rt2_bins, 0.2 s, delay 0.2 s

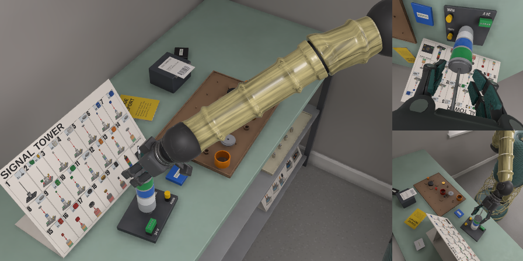R 811 250 216, 60 1 -80, -1 100 1, 61. Base. Camera 307 757 1122, 37 -57 -74, -84 -54 0

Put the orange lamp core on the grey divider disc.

0 106 121 136 127 129 130 116 128 128 128
